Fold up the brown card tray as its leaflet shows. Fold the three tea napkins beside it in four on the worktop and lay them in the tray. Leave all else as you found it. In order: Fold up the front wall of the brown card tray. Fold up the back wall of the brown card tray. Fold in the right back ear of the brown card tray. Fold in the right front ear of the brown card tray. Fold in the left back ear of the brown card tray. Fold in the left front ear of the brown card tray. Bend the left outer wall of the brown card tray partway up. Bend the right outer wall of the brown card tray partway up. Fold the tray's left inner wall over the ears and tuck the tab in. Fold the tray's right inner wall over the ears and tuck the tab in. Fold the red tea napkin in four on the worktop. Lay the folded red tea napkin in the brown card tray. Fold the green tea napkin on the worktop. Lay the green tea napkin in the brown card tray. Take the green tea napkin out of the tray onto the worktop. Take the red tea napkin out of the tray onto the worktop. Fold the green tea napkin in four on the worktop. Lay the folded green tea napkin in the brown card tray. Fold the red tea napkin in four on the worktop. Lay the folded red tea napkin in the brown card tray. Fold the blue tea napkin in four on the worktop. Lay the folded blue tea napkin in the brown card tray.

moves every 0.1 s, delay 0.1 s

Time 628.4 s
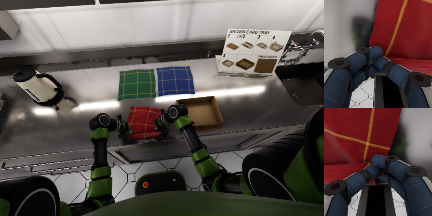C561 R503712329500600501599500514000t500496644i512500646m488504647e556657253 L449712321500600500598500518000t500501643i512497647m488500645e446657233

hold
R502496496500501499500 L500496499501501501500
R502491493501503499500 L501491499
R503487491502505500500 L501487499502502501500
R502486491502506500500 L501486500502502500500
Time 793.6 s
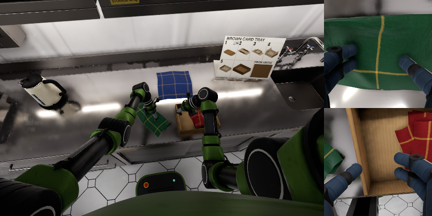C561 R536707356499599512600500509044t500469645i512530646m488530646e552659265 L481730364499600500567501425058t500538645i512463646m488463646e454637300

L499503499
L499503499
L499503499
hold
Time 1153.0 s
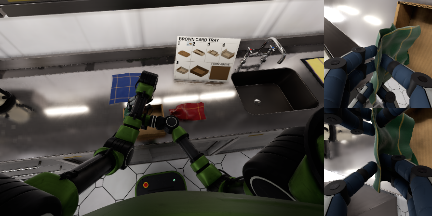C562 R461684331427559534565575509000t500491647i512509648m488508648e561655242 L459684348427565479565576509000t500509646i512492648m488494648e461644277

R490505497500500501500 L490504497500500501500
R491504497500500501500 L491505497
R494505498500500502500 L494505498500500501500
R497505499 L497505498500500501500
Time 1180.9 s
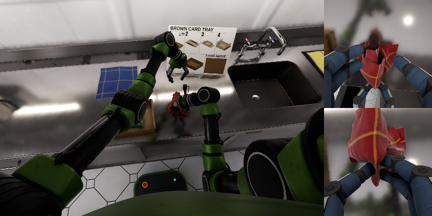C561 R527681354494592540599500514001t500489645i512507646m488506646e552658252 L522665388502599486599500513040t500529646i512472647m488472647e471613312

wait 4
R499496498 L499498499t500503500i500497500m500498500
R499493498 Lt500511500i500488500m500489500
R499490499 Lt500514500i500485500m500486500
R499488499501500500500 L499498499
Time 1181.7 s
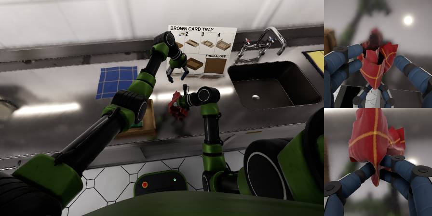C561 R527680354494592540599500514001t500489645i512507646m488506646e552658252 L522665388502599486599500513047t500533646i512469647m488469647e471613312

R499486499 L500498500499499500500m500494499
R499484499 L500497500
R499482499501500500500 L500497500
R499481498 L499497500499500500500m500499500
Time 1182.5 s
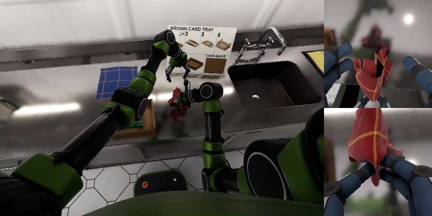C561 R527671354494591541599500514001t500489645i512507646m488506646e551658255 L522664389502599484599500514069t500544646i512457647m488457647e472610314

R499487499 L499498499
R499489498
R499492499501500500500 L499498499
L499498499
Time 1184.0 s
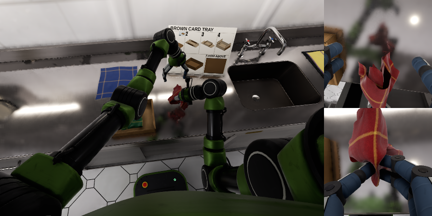C561 R527665354491591542599503514001t500489645i512507646m488506646e551658258 L518663388495598483599507514097t500558646i512443647m488443647e472610314

R501497499499500506500 L478498493500501514500
R501497499499500506500 L477498493500501514500
R501497499499500507500 L476498493500500515500
R501497499499500507500 L476498493500501516500
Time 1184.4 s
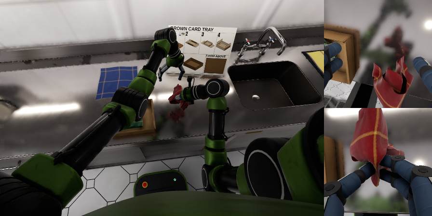C561 R528665354486590541599510514001t500489645i512507646m488506646e552658258 L511663387481597483597521513099t500558646i512443647m488442647e472611313

R501497499499500508500 L476498492500501518500
R502497499499500508500 L477499492500501519500
R502497499499500509500 L478499490500501520500
R502497499499500509500 L479500489500501520500
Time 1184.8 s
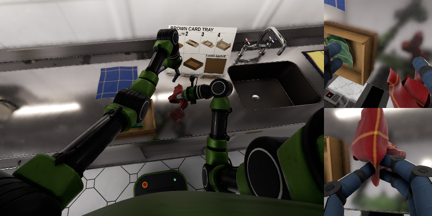C561 R528664354478589539597518513001t500489645i512507646m488506646e552658258 L504663385464592484592538513099t500558646i512443647m488442647e474612312

R502497499499500509500 L479500487500502520500
R502496499499500509500 L480500485500502520500
R501496499499500509500 L481500484500502520500
R501497499499500509500 L482501482499502519500
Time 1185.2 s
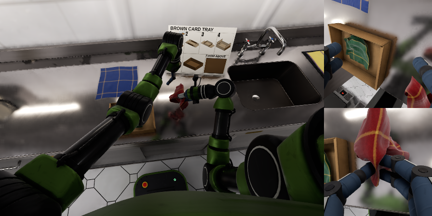C561 R529663354470587538595527513001t500489645i512507646m488506646e552658258 L497663382445582485582557511099t500558646i512443647m488442647e476613310

R501497499499500508500 L484501482499502519500
R501497499499500508500 L486501481499502518500
R502497499499500508500 L487502481499502517500
R501498499499500507500 L489502481499502516500
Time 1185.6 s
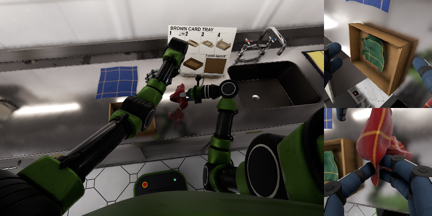C562 R527662352461584537592536513001t500489645i512507646m488506646e551657256 L489662375429569485569572510099t500558646i512443647m488442647e476616304

R501498499499500507500 L491502482499502515500
R501498499499500506500 L492502482499501514500
R501498499499500506500 L493501483500501513500
R500498499499500505500 L494501484500501512500
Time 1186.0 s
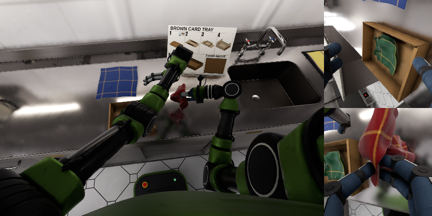C562 R527661352455582536589544513001t500489645i512507646m488506646e551657256 L486663370419556486556583508099t500558646i512443647m488442647e478619301

R500498499499500505500 L495501485499502511500
R500498499500500504500 L496501486499502510500
R500498499500500503500 L497501489
hold
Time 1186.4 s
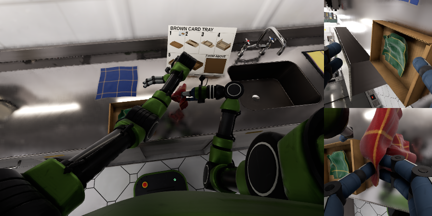C562 R528661353450579535587549512001t500489645i512507646m488506646e551657257 L484663365412546487545589506099t500558646i512443647m488442647e479622298

hold
hold
hold
L499499499
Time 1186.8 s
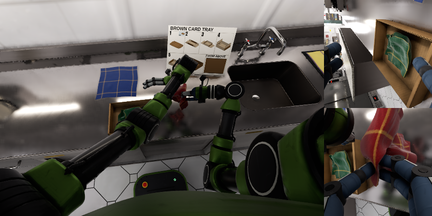C562 R528661353449579535586550512001t500489645i512507646m488506646e551657257 L484663364411543487542590506099t500558646i512443647m488442647e479623297

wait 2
L499499499501500496500
L499499499501500493500
L498499498502500489500
L498498498502500488500
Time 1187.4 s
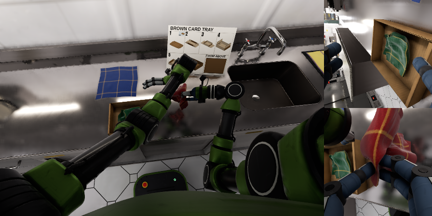C562 R528661353449579535586550512001t500489645i512507646m488506646e551657257 L484664364412547488546588506099t500558646i512443647m488442647e479624296

L498498498502500487500
L499498499502500487500
L499498499502500486500
L499498499502500485500
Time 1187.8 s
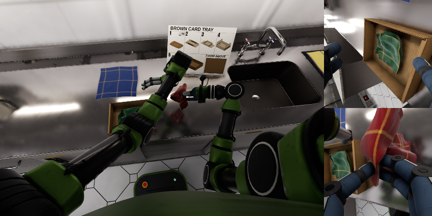C562 R528661353449579535586550512001t500489645i512507646m488506646e551657257 L484663364420559489558581508099t500558646i512443647m488442647e476627295

L498498499502499484500
L498498498502499484500
L498498498502500483500
L498498498503500482500
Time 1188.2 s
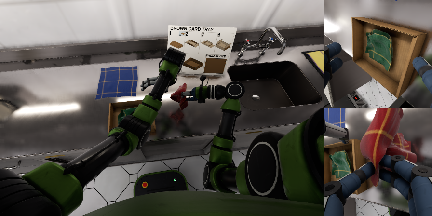C562 R528661353449579535586550512001t500489645i512507646m488506646e551657257 L484663364431571490571570510099t500558646i512443647m488442647e471631293

L498499498503500481500
L498498499503500480500
L498499499503500479500
L497499499503500478500
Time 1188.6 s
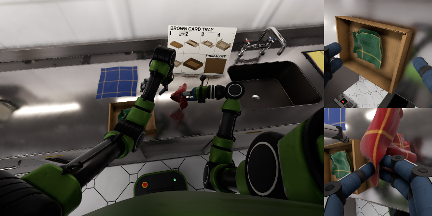C562 R528661353449579535586550512001t500489645i512507646m488506646e551657257 L484664364447584492584554512099t500559646i512443647m488442647e466634291

L497499498503500478500
L497499498503500477500
L498499499503500476500
L498499499504500475500
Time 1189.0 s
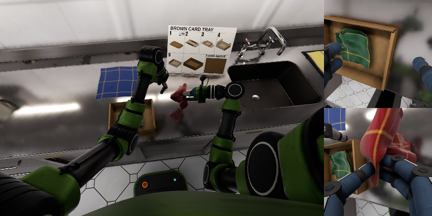C562 R528661353449579535586550512001t500489645i512507646m488506646e551657257 L484664364468595495594532513099t500559646i512443647m488442647e460638289

L497499499504499475500
L497499498504499475500
L497500498503500475500
L498500498503500475500
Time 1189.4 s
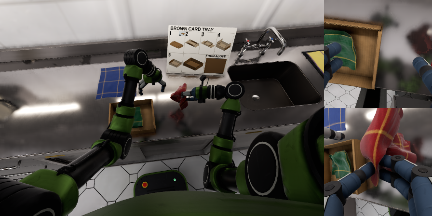C562 R528661353449579535586550512001t500489645i512507646m488506646e551657257 L484664364495600499599505514099t500559646i512443647m488442647e453642285

L498500499504500475500
L498500499504500475500
L497500499504500475500
L497500498503500475500
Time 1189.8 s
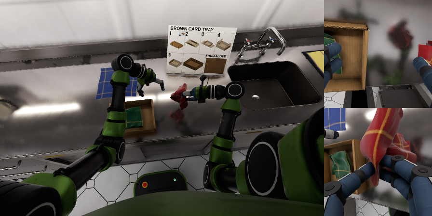C562 R528661353449579535586550512001t500489645i512507646m488506646e552657257 L485664364521598503597478514099t500559646i512443647m488442647e447645281

L497500498503499476500
L498501498503499477500
L498501499504499478500
L499501499504500479500
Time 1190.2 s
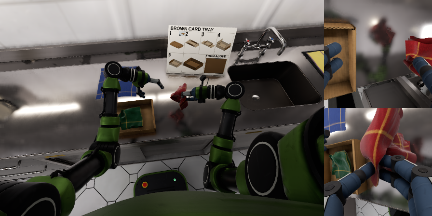C562 R528661353449579535586550512001t500489645i512507646m488506646e552657257 L485664364546589506588454513099t500559646i512443647m488442647e442648276

L498501499504500479500
L499501499503500480500
L499502499503500481500
L499501499502500482500
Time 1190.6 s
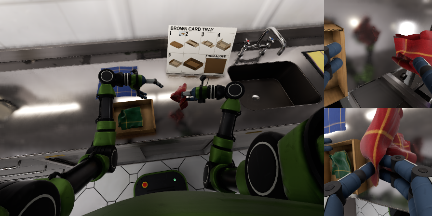C562 R528661353449579535586550512001t500489645i512507646m488506646e552657257 L485664364564576509575435511099t500559646i512443647m488442647e439650273

L499501499502500483500
L499501499502500484500
L499501499502500485500
L499501499503499486500
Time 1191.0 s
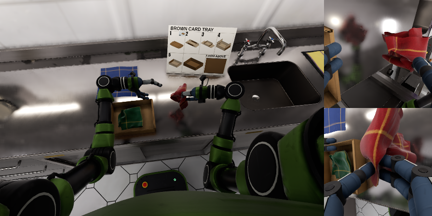C562 R528661353449579535586550512001t500489645i512507646m488506646e552657257 L485664364577563510562422509099t500559646i512443647m488442647e438650271

L500501498503499486500
L500501498502500487500
L500501498502500487500
L499500499502500488500
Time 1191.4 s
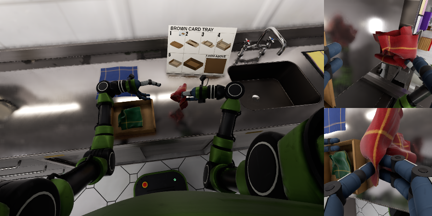C562 R528661353449579535586550512001t500489645i512507646m488506646e552657257 L485665364585551512550414508099t500559646i512443647m488442647e437651270

hold
L500500499501500495500
L500500499
hold
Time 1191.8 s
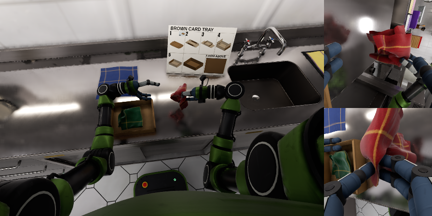C562 R528661353449579535586550512001t500489645i512507646m488506646e552657257 L485665364589543513542410506099t500559646i512443647m488442647e437651270

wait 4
L501499499
hold
hold
R501499498502499498500 L502500501
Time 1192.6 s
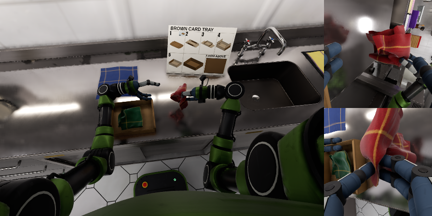C562 R528661353449579535586550512001t500489645i512507646m488506646e552657257 L485665364590542513542409506099t500559646i512443647m488442647e437651270

R502499498503498496500 L505501504
R503499497505497493500 L507502507
R503498497506497492500 L509502509500500499500
R503498497508496491500 L510503511
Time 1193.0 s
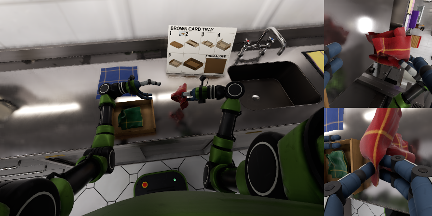C562 R529661352452580537588545516001t500489645i512507646m488506646e552657257 L487665366590542513542409506099t500559646i512443647m488442647e437650271

R504498496509495490500 L511503512
R504498496510494490500 L512503513500500499500
R505498496511493489500 L513504515
R505498495512493489500 L514503516501500498500
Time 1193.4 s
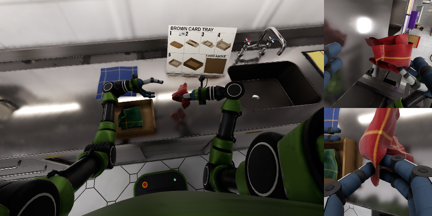C562 R530660352458580542591534524001t500489645i512507646m488506646e551657256 L490666370590541513541409506099t500559646i512443647m488442647e438648275

R506499495513492488500 L515504516
R506499495514492488500 L516503516
R506499495514492489500 L515504516500499499500
R505498495514492490500 L514504515500499499500
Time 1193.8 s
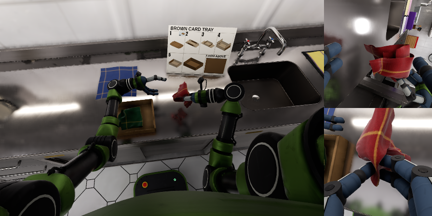C562 R532660351465579550592518535001t500489645i512507646m488506646e551657254 L495668375591540513539408506099t500559646i512443647m488442647e439645281

R505499495513492491500 L513503514
R505499496512492492500 L511503512501500499500
R504499496511493493500 L510502511
R504499497510493494500 L509502510
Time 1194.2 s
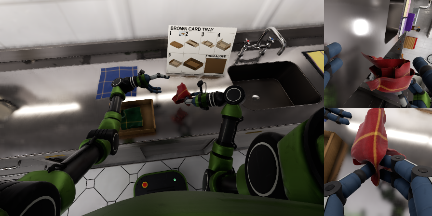C562 R534660350468575558589504545001t500489645i512507646m488506646e550657250 L499669380591538513538408506099t500559646i512443647m488442647e441642287

R503499497508494495500 L508501509500500499500
R502499497506496497500 L506501505
L503500502
hold
